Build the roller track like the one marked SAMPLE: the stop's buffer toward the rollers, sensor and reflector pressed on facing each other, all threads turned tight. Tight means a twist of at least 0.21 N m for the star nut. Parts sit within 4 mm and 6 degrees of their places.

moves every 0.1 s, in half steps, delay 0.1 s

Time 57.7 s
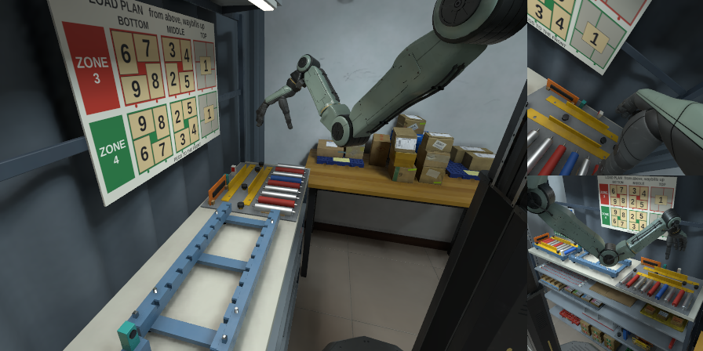C524 R511562522500600500405500532115t519487648i527625649m505626650r484626645e568549448

hold
Rm500498500
Ri497500500m500477498r500488501
Ri495500500m501448482r500451492
Ri493500499m502437455r502431465
Rm502456451r503443438
Rm502482466r504475447
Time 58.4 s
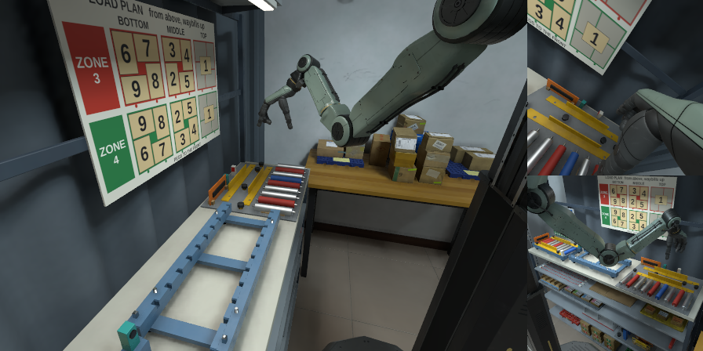C524 R511562522500600500405500532097t519487648i523624649m506583638r483589642e568549448

Rm501496487r501495472
Rm500498492
Ri500501500m500500494
R501502484500498500500t500503501i500497500m500500496
R506504458500494500500t500507501i500493500
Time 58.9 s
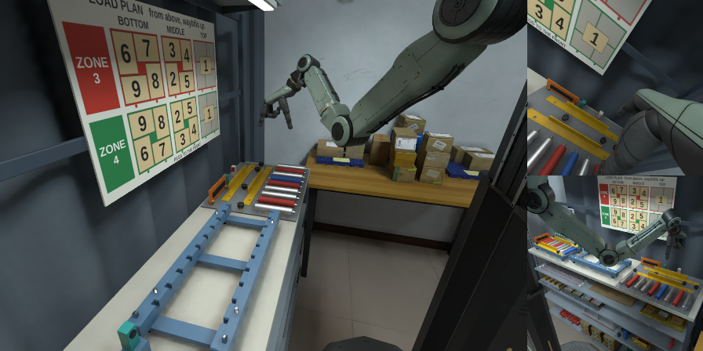C524 R511562522500600500405500532080t520487647i520621650m508552591r487548580e568549448

R508510429500488500500t500510501i500491500
R508516403500484500500t500510500i500491500
R508520386499482502500t500510500i500491500
R505524379499482502500t500510500i500490500
R500528379497480501500t500511500i500489500
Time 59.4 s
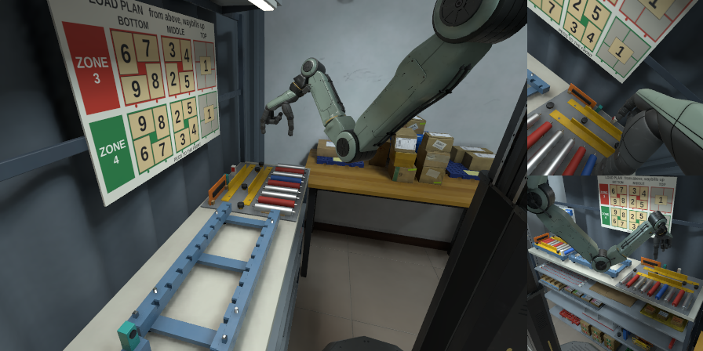C524 R513566501499600501402499521060t520501649i520607650m508553590r487548580e570560436

R499530377497480501500t500511500i500489500
R496530378497480501500t500511500i500489500
R496530378496478499500t500510500i500490500
R496530378496478499500t500510500i500490500
R496528378496478499500t500510500i500495500
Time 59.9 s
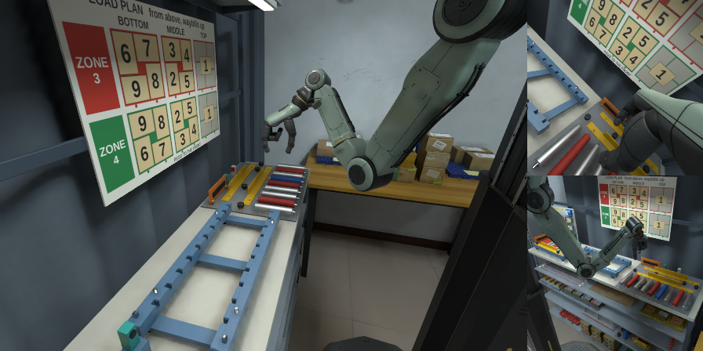C524 R512573468498600500400498503034t520518649i520590650m508552589r487548580e575572414

R496526378496478499500t500499500i500499500
R497524376497476498500t501512498i502485497m500500498r500501498
R499524377497476498500t500501500i500498500m500500501r500500499
R501522377496478499500t499503500m500500501
R501520377496478499500t499499501r500500501
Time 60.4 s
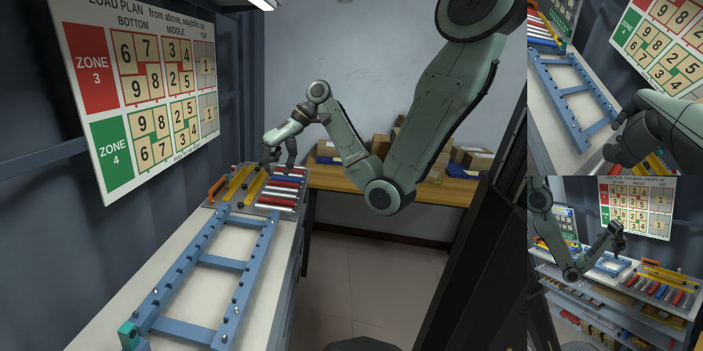C524 R511580434500600499402500481016t520530648i521577649m508552589r487549579e582577394

R501518377496476499500
R505516375497476498500t500501500
R509514377498476499500
R509512380497478501500
R511510383496478499500
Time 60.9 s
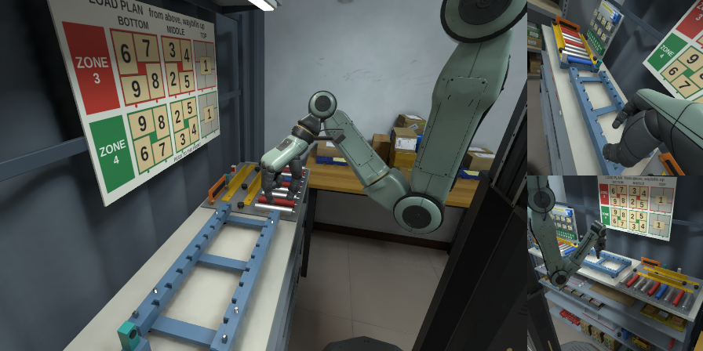C524 R511585400502600498408501461020t519529649i520583650m508552590r487549580e594579380

R513508389497480498500
R514506394498482499500
R515504400497482501500
R517504404497484501500
R518502407498484499500
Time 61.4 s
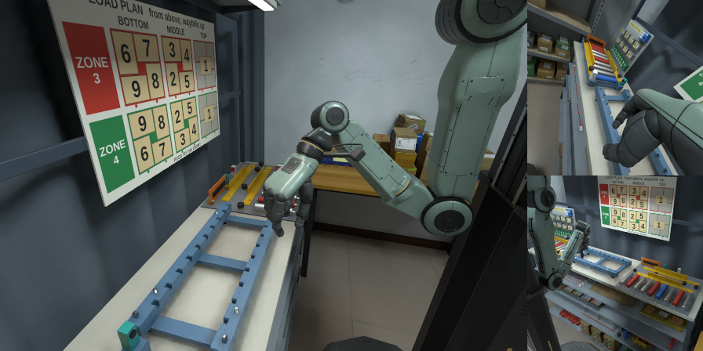C524 R515587370504600498417502444020t519529649i520583650m508552590r487549580e604578379

R517502408498484499500
R518500409497486501500
R521500409497486501500
R523498410497486501500
R524496408497486501500
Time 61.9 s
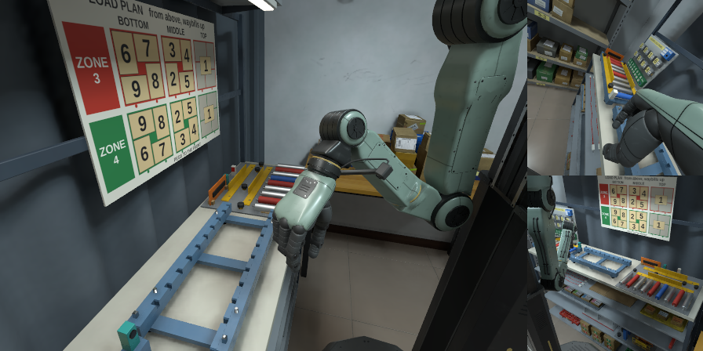C524 R520587345504600499426502433020t519529649i520583650m508552590r487549580e606578383

R524496408498486499500
R527496408498486499500
R529496404497486501500
R533494402499486502500
R537492400499486502500
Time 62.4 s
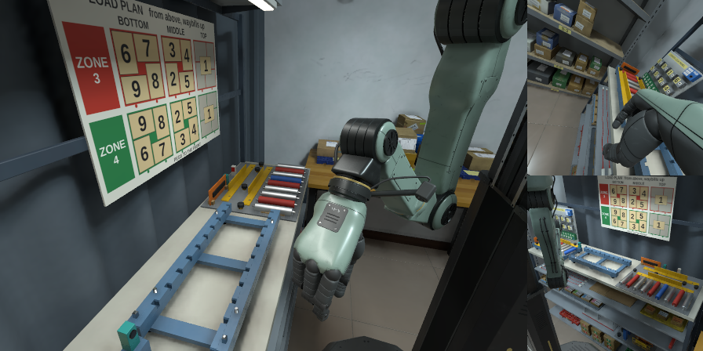C524 R526586322504600499434503425020t519529649i520583650m508552590r487549580e599579384

R539490396499486502500
R544490392499486502500
R547488387499486502500
R549488391499488502500
R548488400498490503500
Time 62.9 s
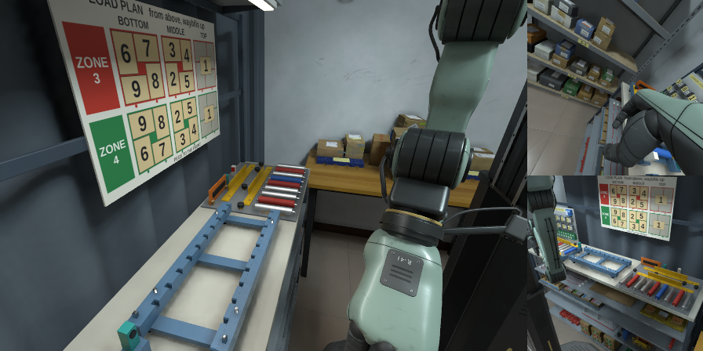C524 R538583291502600501445502416020t519529649i520583650m508552590r487549580e588579374

R540488424496492502500
R529490448497494501500
R513496473
hold
hold
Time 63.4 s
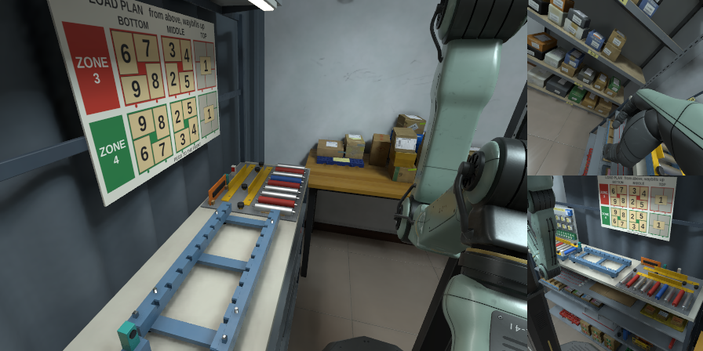C524 R547581273500600501451501413020t519529649i520583650m508552590r487549580e585577363

hold
hold
B500500497
B500500493
B500500487
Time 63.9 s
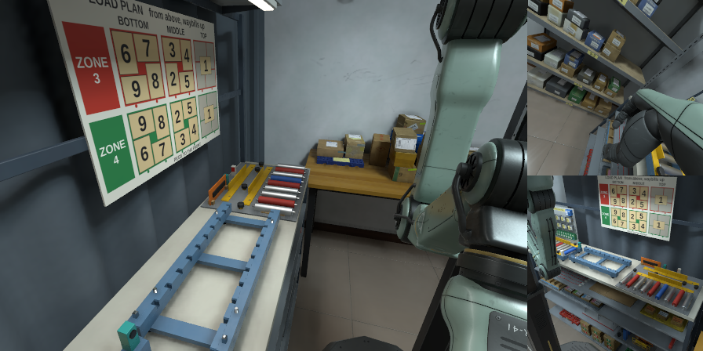C524 R546581273500600500450500413020t519529649i520583650m508552590r487549580e585577363

B500500482
B500500477
B500500473
B500500468
R499500502 B500500463
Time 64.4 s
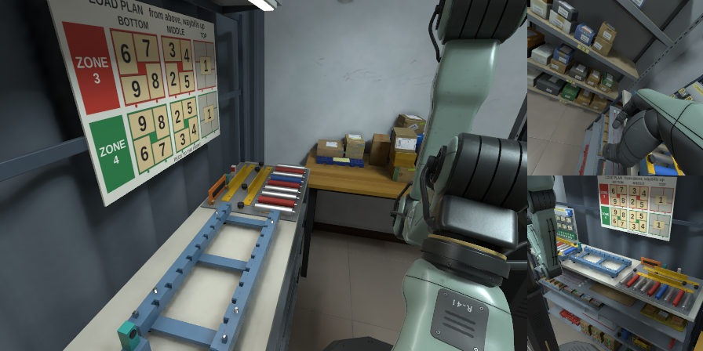C524 R538581279500600500443500418020t519529649i520583650m508552590r487549580e584577365

B500500458
B500500455
B500500452
B500500448
B500500444
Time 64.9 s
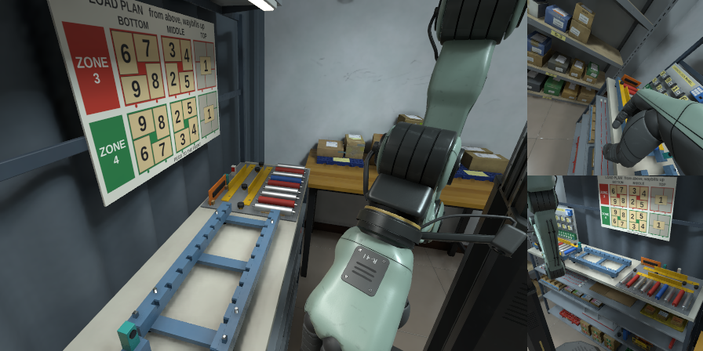C524 R523581293500600500430500428020t519529649i520583650m508552590r487549580e583577370

B500500441
B500500438
B500500437
B500500435
B500500433
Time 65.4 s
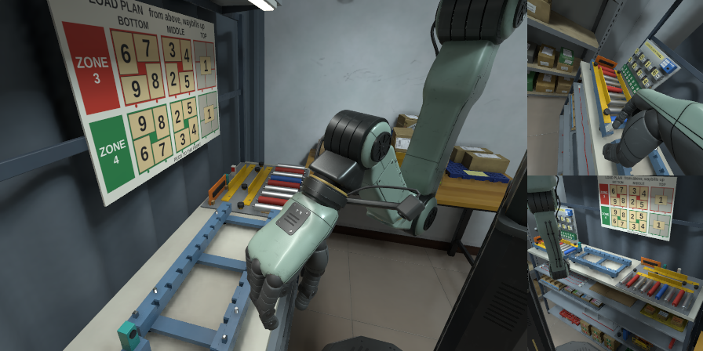C524 R506581316500600500415500447020t519529649i520583650m508552590r487549580e583577377

B500500431
B500500431
B500500431
B500500431
B500500430
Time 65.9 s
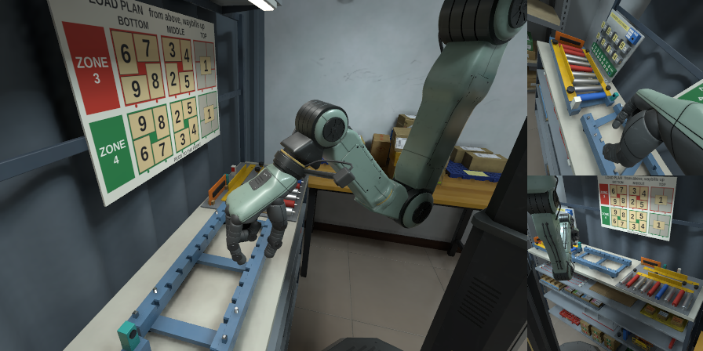C524 R495581346500600500404500471020t519529649i520583650m508552590r487549580e584577384

B500500431
B500500432
B500500434
B500500436
B500500438
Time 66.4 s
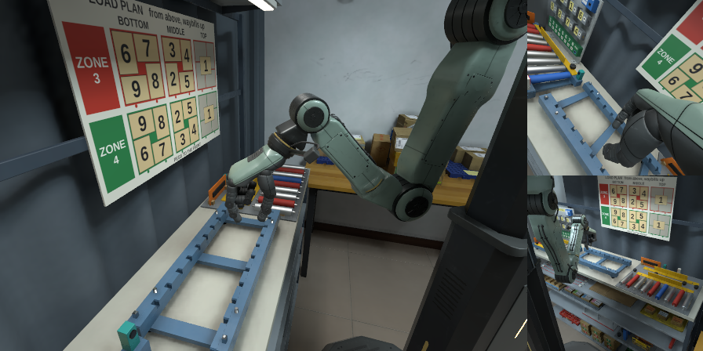C524 R491581378500600500400500497020t519529649i520583650m508552590r487549580e588577391

B500500440
B500500443
B500500447
B500500450
B500500454
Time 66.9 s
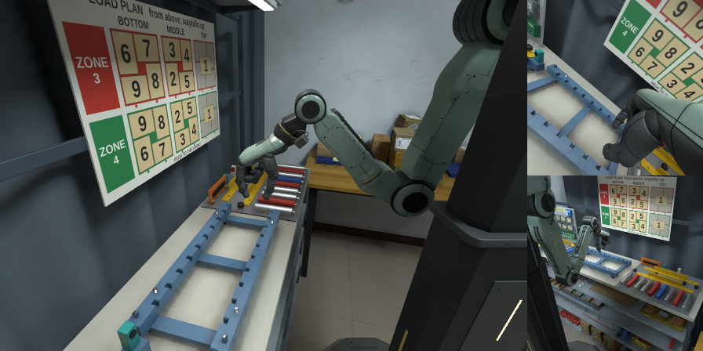C524 R495581404500600499402500519020t519529649i520583650m508552590r487549580e592577396

B500500457
B500500462
B500500466
B500500471
B500500476
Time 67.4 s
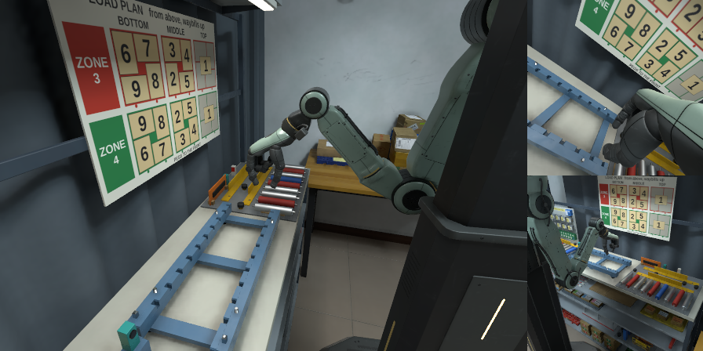C524 R501581421500600500406500533020t519529649i520583650m508552590r487549580e596577399

B500500481
B500500485
R499500497 B500500491
B500500496
B507500499
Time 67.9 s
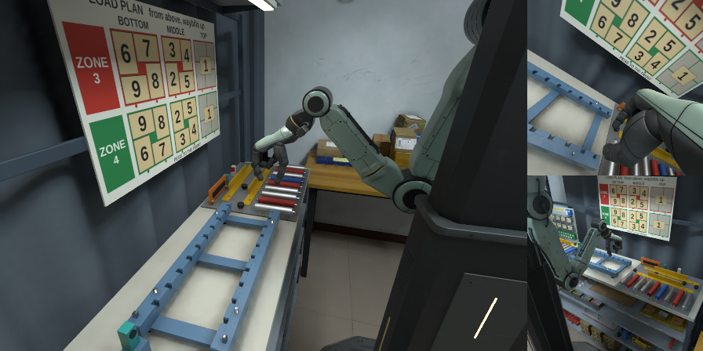C524 R504581427500600500408500539020t519529649i520583650m508552590r487549580e598577400

B519500500
B532500501
R502500511 B541500500
B542500500
B534500500
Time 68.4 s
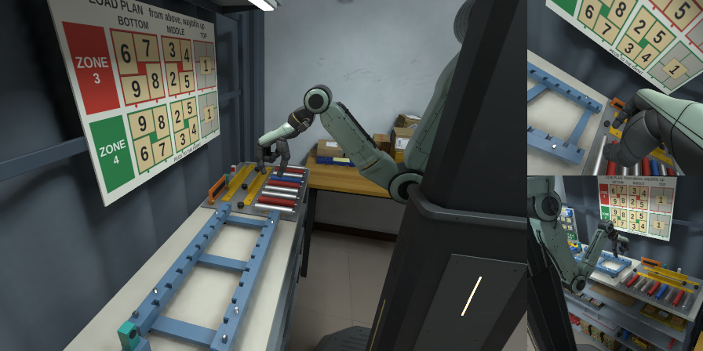C524 R507581442500600500408500539020t519529649i520583650m508552590r487549580e600577412

B521500500
B507500502
B500500507
B499500517
B500500527
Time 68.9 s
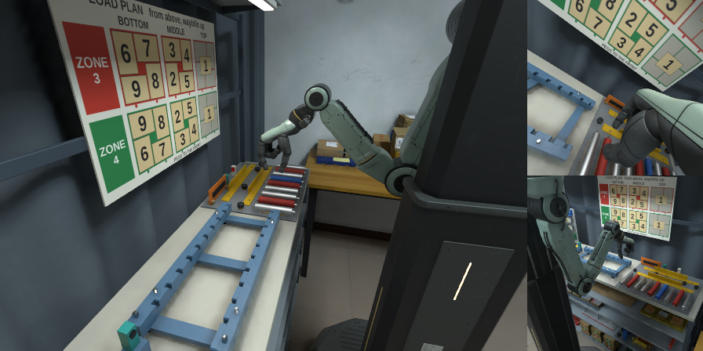C524 R508581448500600499407500538020t519529649i520583650m508552590r487549580e602577422

R501500503 B500500536
B500500543
B500500550
B500500556
R498500499 B500500560
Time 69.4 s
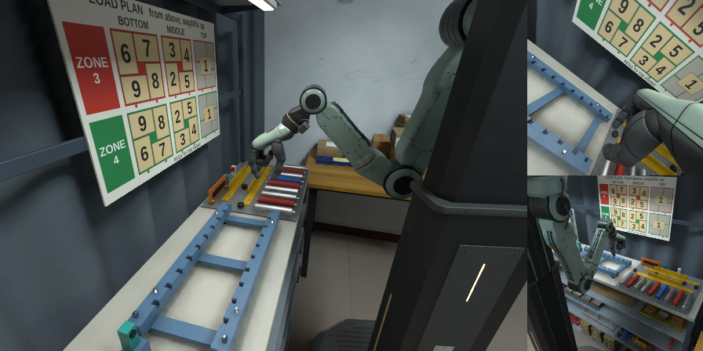C524 R501581430500600500403500522020t519529649i520583650m508552590r487549580e598577419

B500500562
B500500564
B500500564
R501500498 B500500561
B500500558
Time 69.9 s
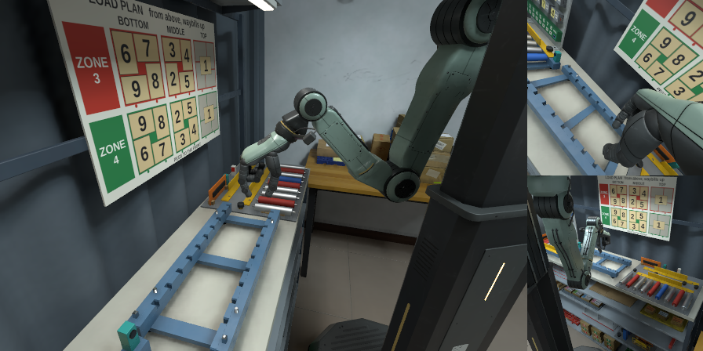C524 R496581401500600500400500498020t519529649i520583650m508552590r487549580e593577414

B500500553
B500500547
B500500539
B500500531
R501500503 B500500522
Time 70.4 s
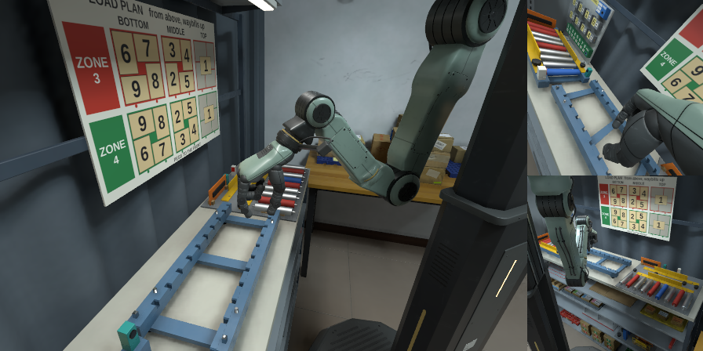C524 R497581379500600500402500480020t519529649i520583650m508552590r487549580e590577409

B500500513
hold
hold
hold
hold
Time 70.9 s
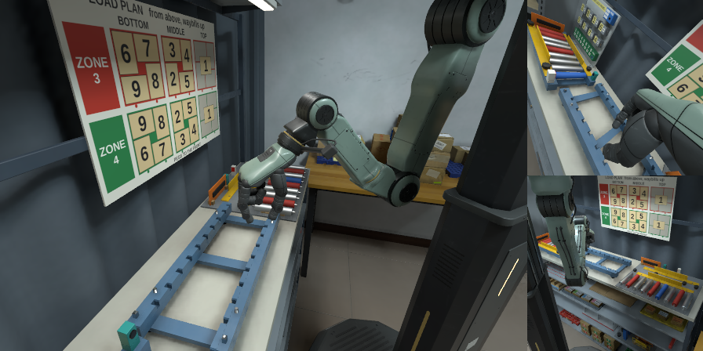C524 R498581375500600500403500477020t519529649i520583650m508552590r487549580e590577408

R500498500
Re494508498
Re488516497
R500500500e484520495
Re486516496
R500500500
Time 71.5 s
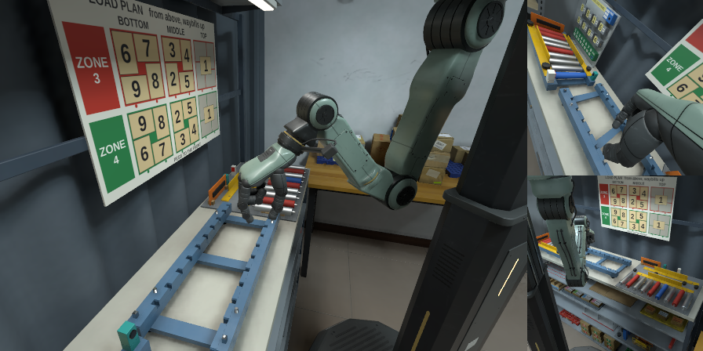C524 R498581375500600500403500477020t519529649i520583650m508552590r487549580e588580408

hold
R501500498
hold
hold
R504508527500510500500
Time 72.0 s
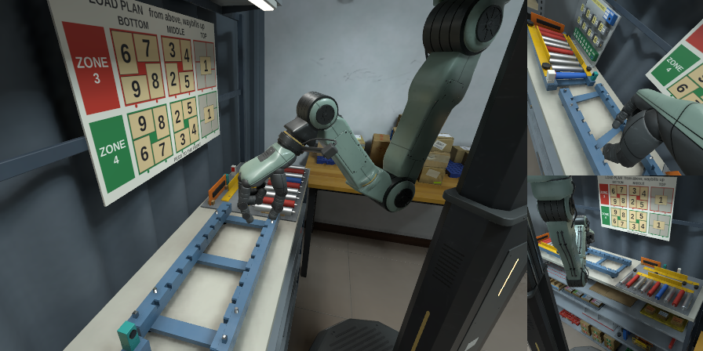C524 R498581375500600500403500477020t519529649i520583650m508552590r487549580e587581407

R510516554500524500500
R516524582499536502500
R519528603499546502500
R523530615500552500500
R522526620500556500500
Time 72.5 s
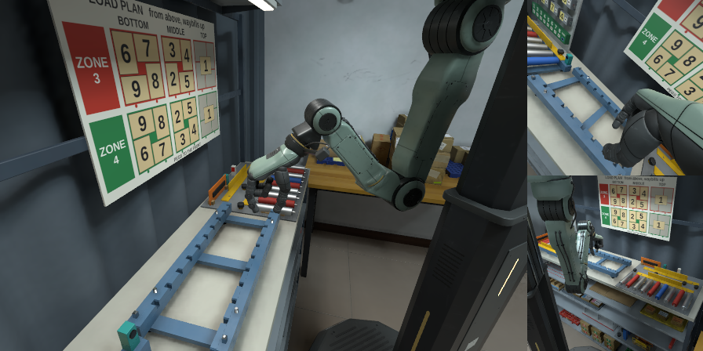C524 R501586392500600499400500502020t519529649i520583650m508552590r487549580e597582412

R521524621500556500500
R521520621503556499500
R520516623503556499500
R522516624502556501500
R522516624502556501500
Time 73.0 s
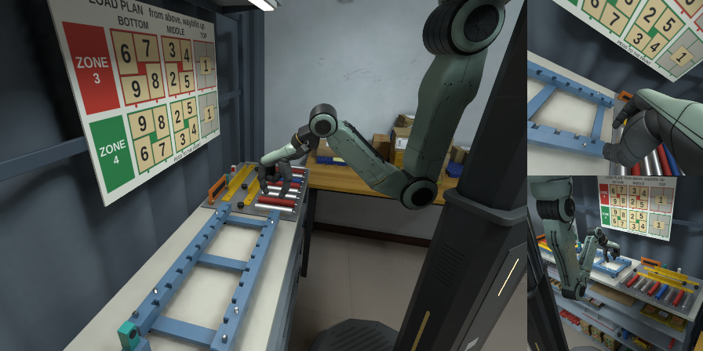C524 R508592425499600498415500552020t519529649i520583650m508552590r487549580e607583415

R521516621503554499500
R521516621503552499500
R520520623503552499500
R520522623504552501500
R521524621506552499500
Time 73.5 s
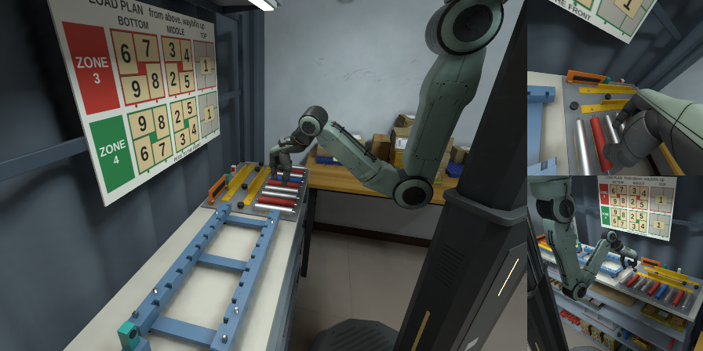C524 R515597462497600498455501589020t519529649i520583650m508552590r487549580e606583415

R521526618504550498500
R521530618504548498500
R521536618506546499500
R520540616506544499500
R520544608504542498500
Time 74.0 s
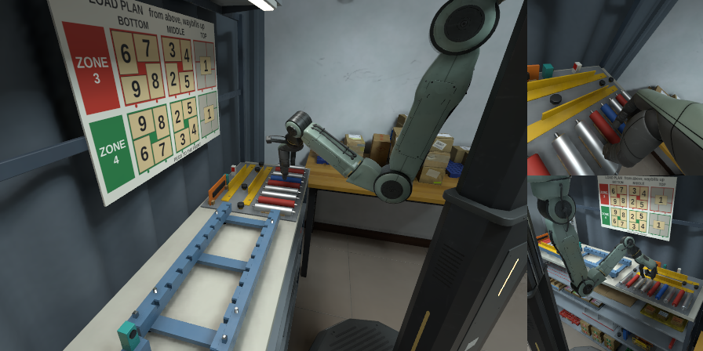C524 R522606494499600501499499600020t519529649i520583650m508552590r487549580e597582421

R518544597504536498500
R512538573504526498500
R509528549506518499500
R504514524
R500504507
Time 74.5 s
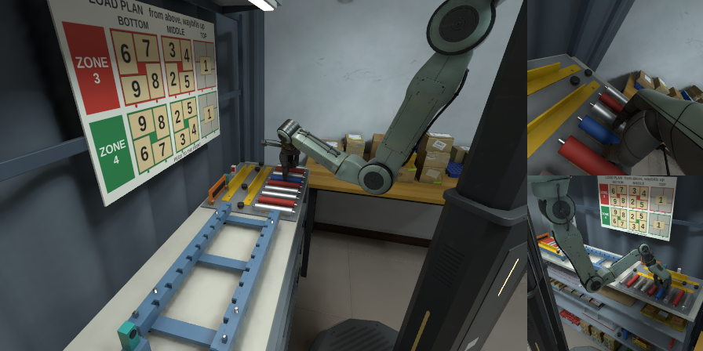C524 R526616514501600503525497597020t519529649i520583650m508552590r487549580e589580430

hold
R500500500
hold
hold
R502508501498502499500
R503518502
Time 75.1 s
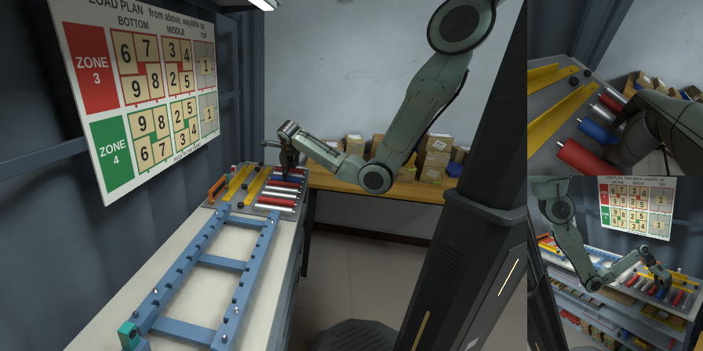C524 R526616515501600504525496597020t519529649i520583650m508552590r487549580e588580430

R503526502
R502526501
R500520500
R500514500
R500508500
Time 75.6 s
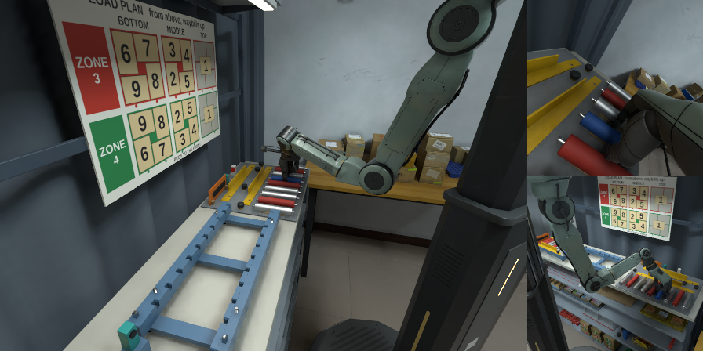C524 R526622515501600503526497597019t519530649i520582650m508552590r487549580e589580430

Ri499501500
hold
Rt500498500i499502500
hold
Ri499503500
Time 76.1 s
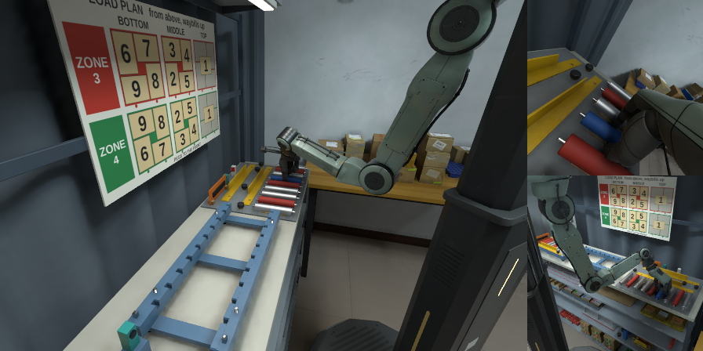C524 R526623515501600503526496597017t519530648i520582650m508552590r487549580e589580430

Rt500497500
Rt500497501
Ri499504501
Rt500501501i500499501
Rt500505500i501495500
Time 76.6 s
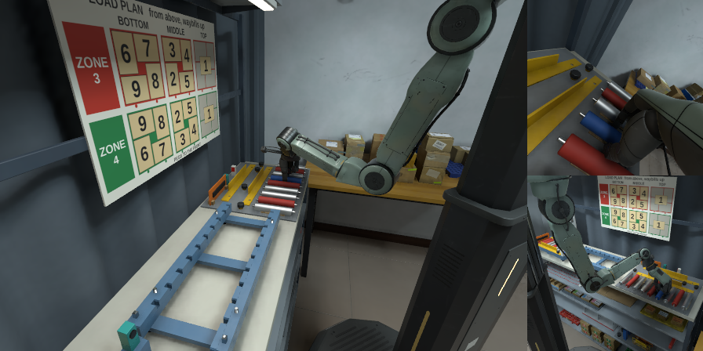C524 R526623515501600503526496597018t519530649i520582650m508552590r487549580e589580430

Rt500506500
Rt500506500i501494500
Rt500504499i500496499
Rt501510497i501491497m500500497r500500497
Rt501516495i502485495m500499496r500500496
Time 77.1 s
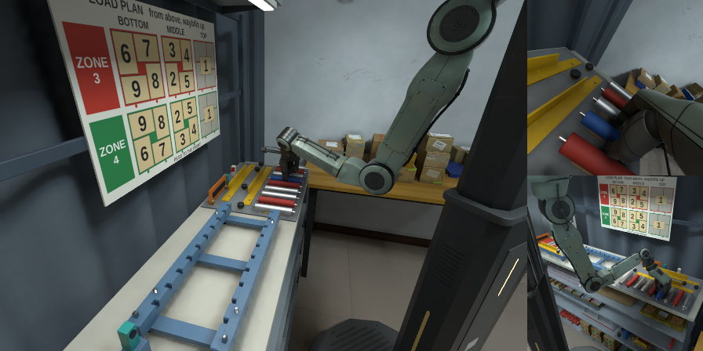C524 R526623515501600503526497597013t520533649i521578651m508552590r487549580e589580430

Rt501517495i502484495m500500496
R500484500m500500496r500500497
R498460499m500500496r500500497
R490436486501500503500m500500496r500500497
R475420462501498503500m500500496r500500497
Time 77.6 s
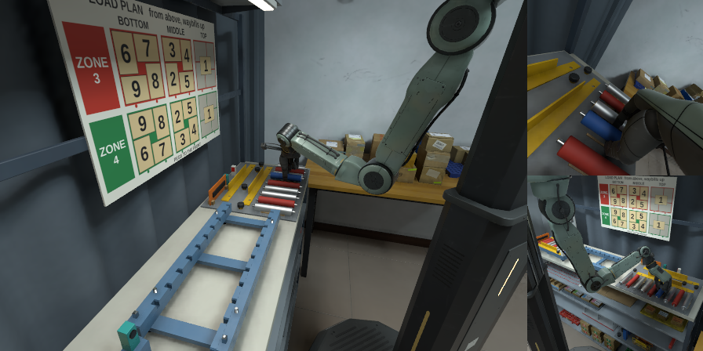C524 R526618515501600503526497597011t519534649i521578650m508552583r487549574e589580430

R457424438499494504500m500500496r500501497
R442444417498492506500
R435464405497492508500m500501497r500501497
R434476400495494508500
R435486398495494508500
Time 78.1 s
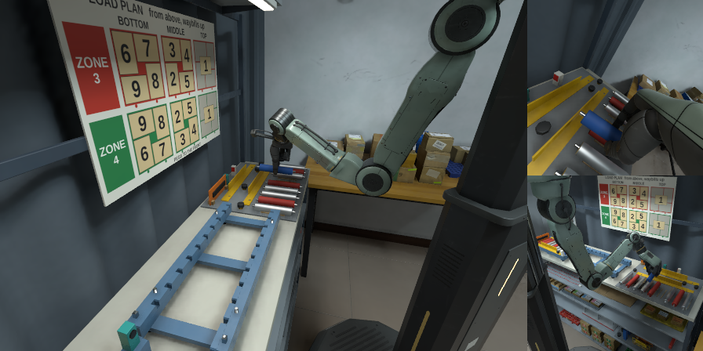C524 R514603497495600503521498598011t519534649i521578650m508553578r487550570e584579427

R436492396495494508500m500501499r499502499
R438494393495494508500
R441498393495494508500
R441500393493494507500
R443500394493494507500
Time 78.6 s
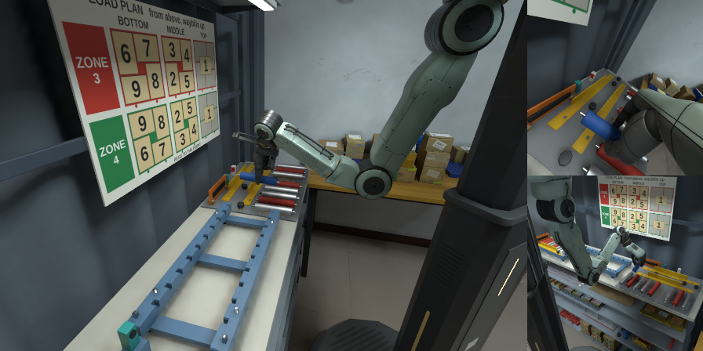C524 R494601466487599499516503599012t519534649i521578650m508554576r486552568e579579421

R444502392493496507500
R445504390493496507500
R448502390491496506500
R450502389492498505500
R452502387492498505500
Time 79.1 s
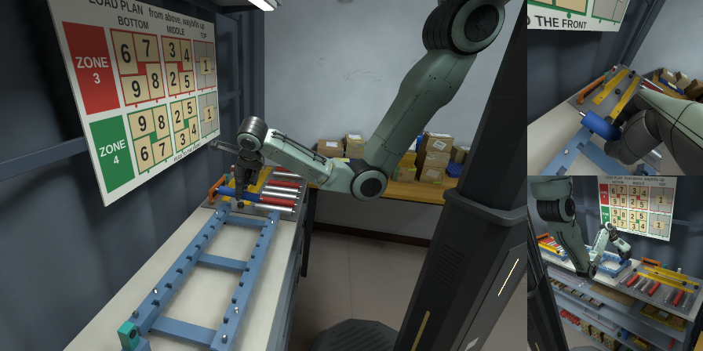C524 R480601439482598494512508599012t519535649i521578650m508554576r486552568e571576414

R454502387492498505500
R457500386491498503500
R460500386491500503500
R462498387491500503500
R464498386490500501500
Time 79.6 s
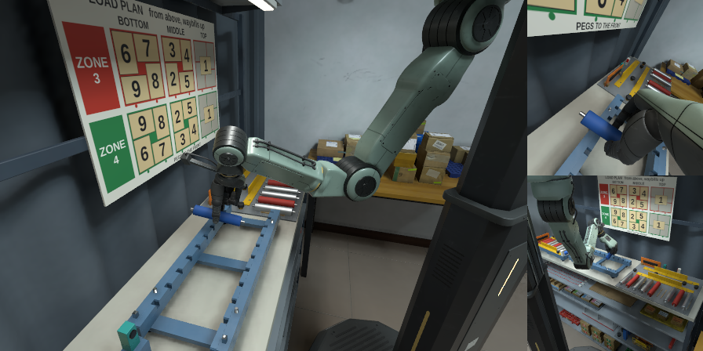C524 R467602408478597488511515598012t519535649i521578650m508554576r486552568e560570403

R468496384488500500500
R474494383489502498500
R479492382489504498500
R485490380489504495500
R491488382487504491500
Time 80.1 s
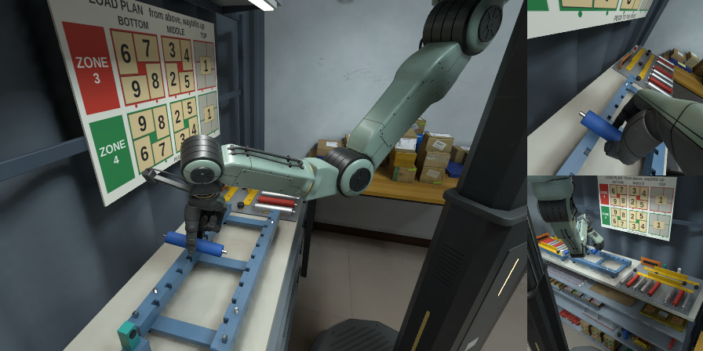C524 R458601372479596479514524596012t519535649i521578650m508554576r486552568e548559389

R500488383486504489500
R513498392485506486500
R526514405487506484500t503516496
R526530434489504488500
R515538469493502493500
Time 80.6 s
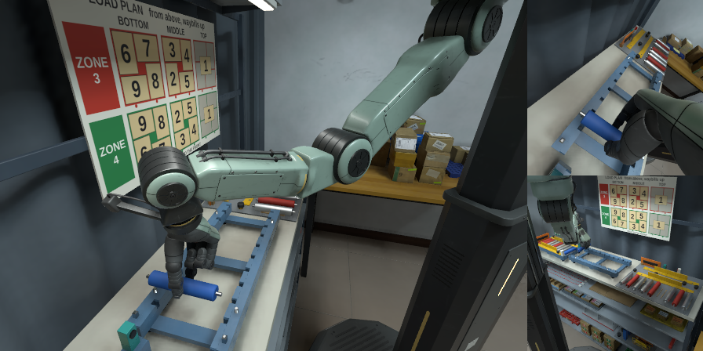C524 R461602342489595469523532592012t520534649i521578650m508554576r486552568e539544374

R506532494
R501514503497500498500
R501502503498500499500
hold
hold
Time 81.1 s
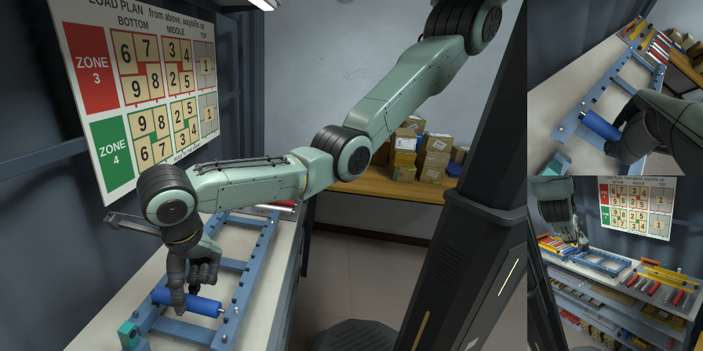C524 R462608340491594467524534591012t520534649i521578650m508554576r486552568e538542373

hold
hold
R503504499
R505510496
R505516496
R501522498
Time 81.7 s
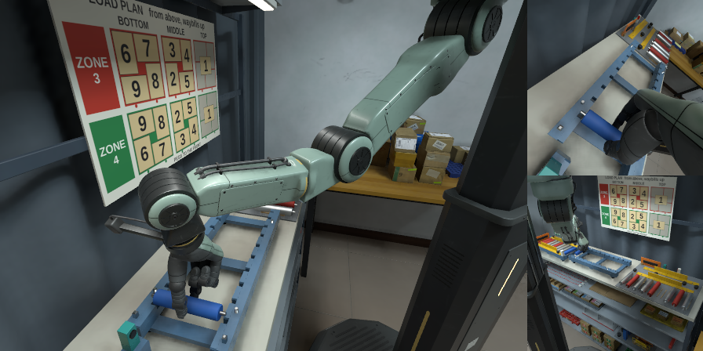C524 R463610339492594467524534591012t520534649i521578650m508554576r486552568e538542373

R500524500
R502522501
R502518501
R500512500
hold
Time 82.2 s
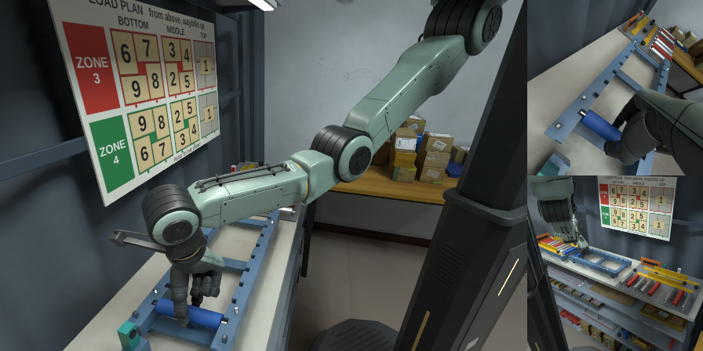C524 R463616339492594467524534591012t520534649i521578650m508554576r486552568e538542373

hold
R502500501
hold
hold
R500500500t500509498i501492498
R500500500497498501500t499500500i500499500
